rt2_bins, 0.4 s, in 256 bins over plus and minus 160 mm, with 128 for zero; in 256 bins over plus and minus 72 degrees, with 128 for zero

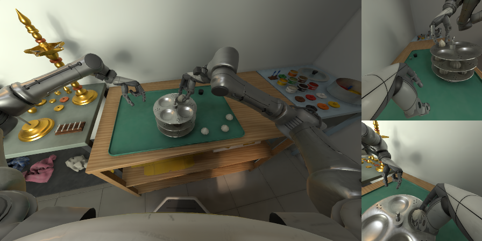R 573 4 173, -17 37 -91, 91 41 0, 14, tips 15 29 134, 16 71 135, 7 48 69, -11 46 62. L 605 236 109, -33 -24 -91, -58 81 0, 28, tips 14 -20 134, 16 -81 135, 7 -47 80, -11 -43 71. Camera 132 3 536, 63 1 -78, 2 -100 0

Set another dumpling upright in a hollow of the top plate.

0 127 128 124 128 128 128 216 129 122 129 127 135 130 128 128 128 128 128 128 128 128 128 128 128 128 186 128 128 128 128 128 128 128 128 128 128 128 128
